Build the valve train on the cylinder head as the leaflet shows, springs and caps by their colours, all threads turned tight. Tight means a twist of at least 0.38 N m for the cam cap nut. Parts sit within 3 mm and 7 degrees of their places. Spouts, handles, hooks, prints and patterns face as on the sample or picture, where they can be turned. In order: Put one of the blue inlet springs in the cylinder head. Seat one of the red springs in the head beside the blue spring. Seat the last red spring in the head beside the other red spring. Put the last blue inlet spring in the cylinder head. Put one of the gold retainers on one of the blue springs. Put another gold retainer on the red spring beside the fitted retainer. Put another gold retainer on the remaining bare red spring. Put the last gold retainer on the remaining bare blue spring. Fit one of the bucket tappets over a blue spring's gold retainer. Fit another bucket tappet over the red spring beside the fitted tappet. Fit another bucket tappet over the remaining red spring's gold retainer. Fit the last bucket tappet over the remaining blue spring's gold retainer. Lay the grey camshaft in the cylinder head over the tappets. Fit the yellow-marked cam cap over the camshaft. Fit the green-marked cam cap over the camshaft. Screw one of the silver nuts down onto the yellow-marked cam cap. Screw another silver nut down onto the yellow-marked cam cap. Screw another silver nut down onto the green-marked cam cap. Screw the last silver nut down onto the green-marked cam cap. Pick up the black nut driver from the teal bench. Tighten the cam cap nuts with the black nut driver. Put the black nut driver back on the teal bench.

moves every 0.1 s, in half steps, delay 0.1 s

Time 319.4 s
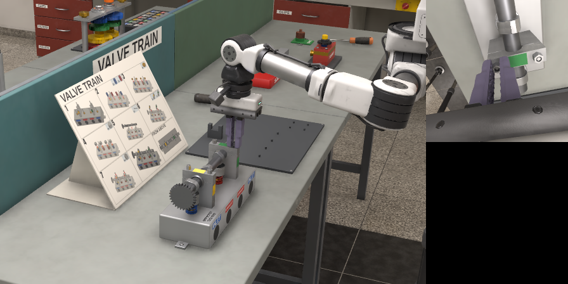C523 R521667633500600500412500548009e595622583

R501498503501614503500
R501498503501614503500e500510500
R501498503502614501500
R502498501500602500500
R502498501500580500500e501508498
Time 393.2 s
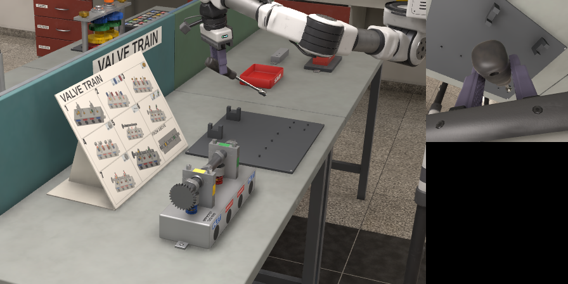C523 R515652730516599506460501592033e572607664

R519554599510520476500e447544566
R519554599507518476500e450546573
R519554599507518476500e453546579
R520558597506516475500e459546583
R519558594506516475500e466544585
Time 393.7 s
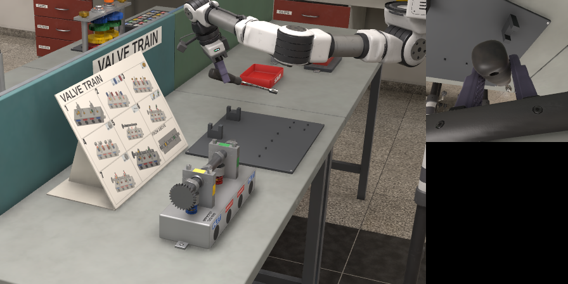C523 R520667756539592509477501597033e559619682

R522558594505512477500
R522558594504508479500
R522558594503504483500e484546587
R523560592502502485500e490542585
R523562592503500488500e495540584
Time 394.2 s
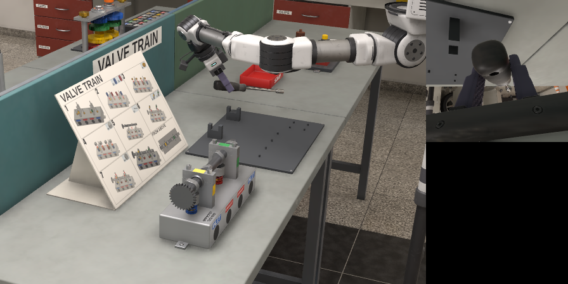C523 R525682781556583508485501599033e552632705

R523566589502500489500e501540583
R518564577e504534573
R515556559501500498500e506530558
R508540536e506522536
R506526518e505514519
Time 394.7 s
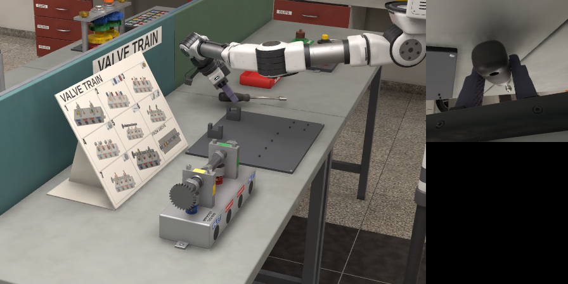C523 R530698800561579509485501599033e552641725

R501514506
R501508503
hold
hold
hold
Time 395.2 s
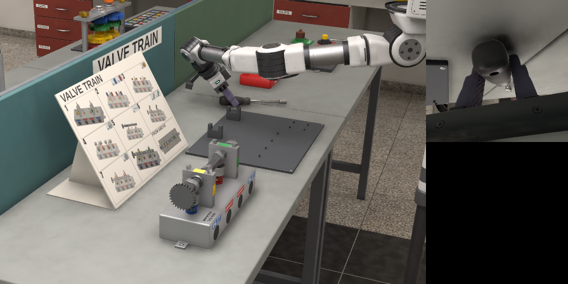C523 R531701802561579509485500599033e552643728

R498500499500500500514
hold
R500500500
hold
hold
hold
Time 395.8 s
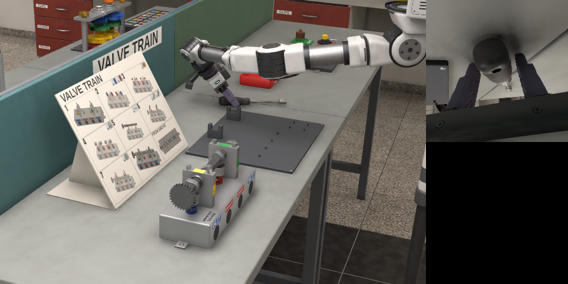C523 R531701801561579509485500599047e552643728

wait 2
R500490500
R500476500499500502500
R497456501499500509500
R496440500497500517500e493452472
R494438499496500526500
R491442499496500533500
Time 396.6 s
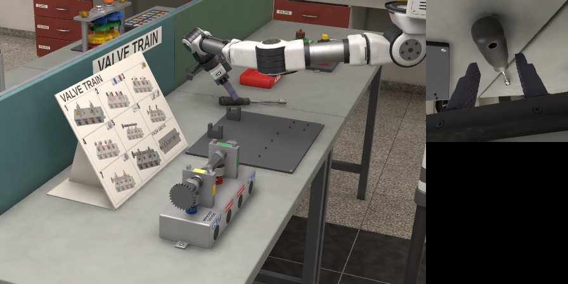C523 R530691801554584508485501599047e551635723

R490446501496500537500
R491446499496500537500
R494446499494500536500e500436477
R496452500494500536500e503438483
R501486498494500536500e503454483
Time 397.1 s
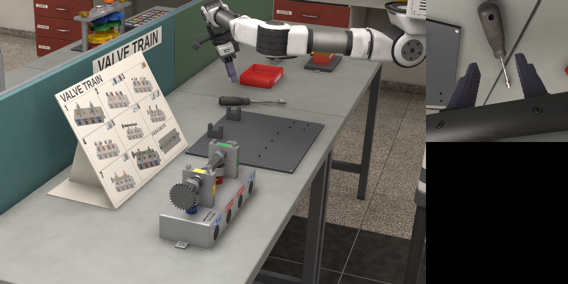C523 R528677801524597503485500599047e551619717

R504526498494500536500
R503554499496502530500
R497562501498502522500
R497554501499500513500
R498536499e499508502
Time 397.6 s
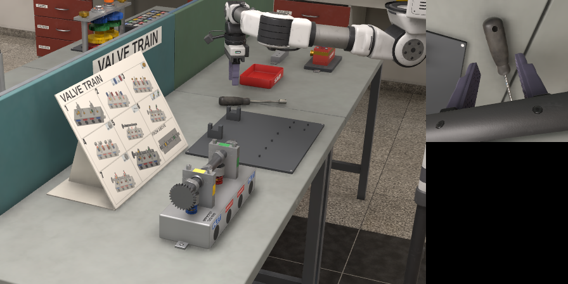C523 R528684801499600500486500599047e551618714

R500518500
hold
hold
hold
R499514502
R498530503
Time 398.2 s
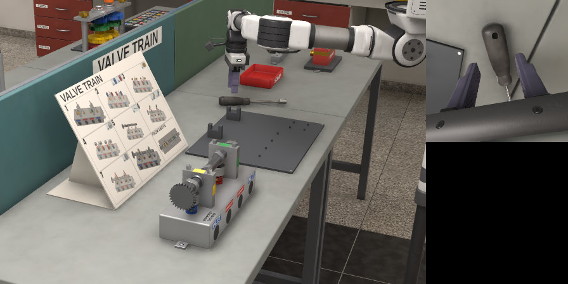C523 R528689801496600499485500599047e551619715

R495546504
R494550501
R496544500
R498528499e500508504
R500512500
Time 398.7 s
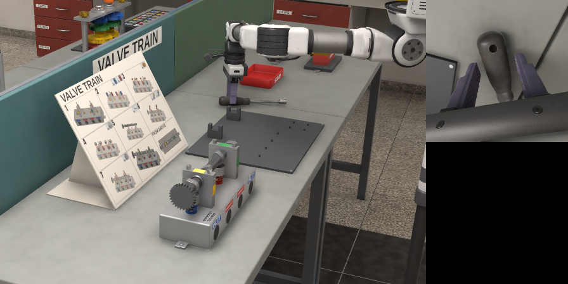C523 R527699801496600499485500599047e551626716

R500504500
hold
R500500500500500500460
R500500500500500500460
R500500500500500500460
hold
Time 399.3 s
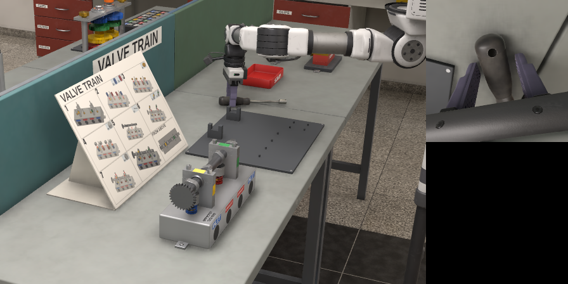C523 R527701802496600499485500599046e551626716

R500500500500500500461
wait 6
R500496500
R500492500
R498484499
R496474500501502498500
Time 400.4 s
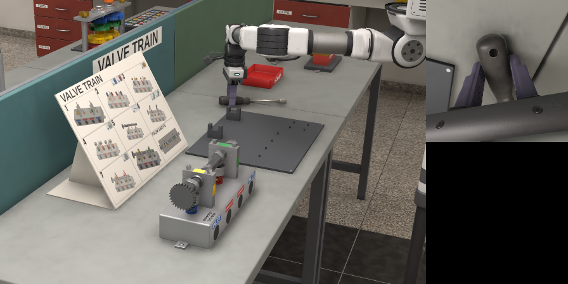C523 R526701802496600499485500599033e551625716

R482444506501514498500
R463422510500526500500
R433450513500534500500e499480528
R413500512500536500500e498508541
R423548511500532500500e498532541
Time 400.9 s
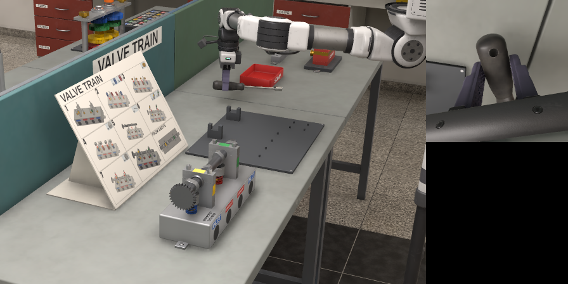C523 R519688803496600500501500600033e551621719

R448570508500526500500e499542532
R475558503
R492534502
R500516500
R500510500500502500500
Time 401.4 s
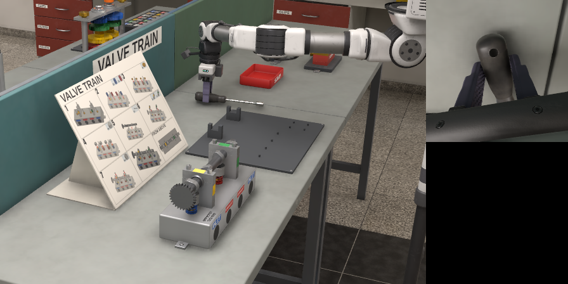C523 R507700805497600501519500598033e551628726

hold
R500502500500500500500
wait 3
R500506500
R500510500
R500500500
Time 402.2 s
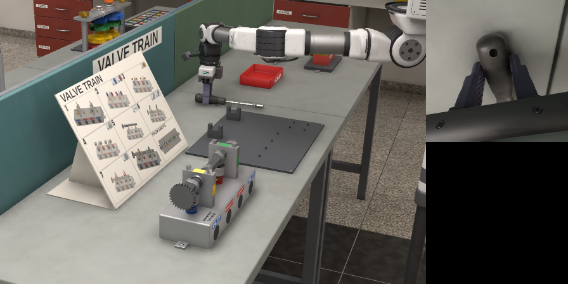C523 R507701805497600501520500598033e551629726

R500498500
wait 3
R500500500
R500500500500500500513
hold
hold
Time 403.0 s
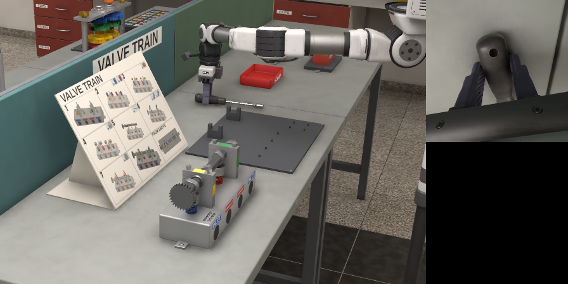C523 R507701805496600501520500598034e551629726

hold
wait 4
R501498498
hold
hold
hold
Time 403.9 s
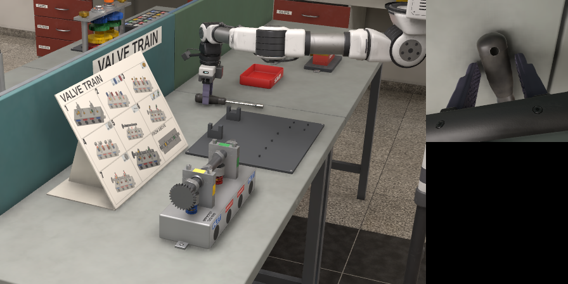C523 R507701805496600501520500598046e551629725

R500490500
R500478500
R500456500
R500440500
R497422501e502456497
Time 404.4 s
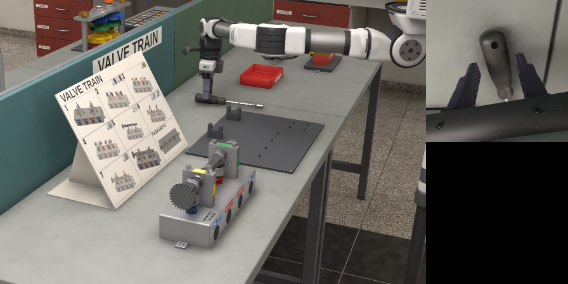C523 R507694805496600501520500598046e551627725

R499414502e503454499
R499416502e503456502
R500428500e503464502
R500450500
R501468498
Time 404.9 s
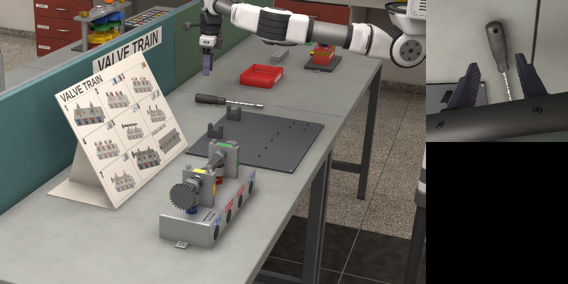C523 R507674805496600501520500598046e551617725

hold
R501496498
hold
hold
hold
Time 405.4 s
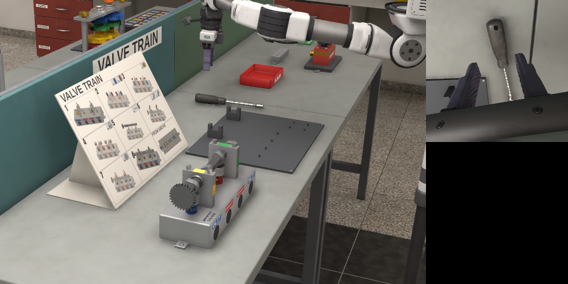C523 R508672804497600501520500598046e551615724

hold
hold
hold
hold
hold
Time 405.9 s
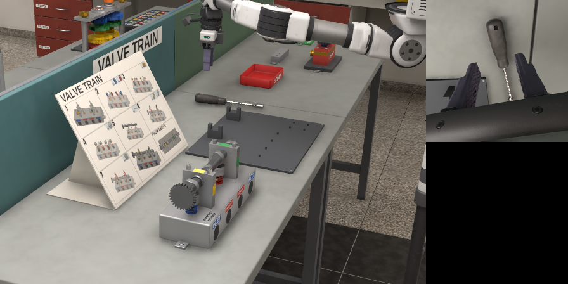C523 R507672804497600501520500598046e551615724

done
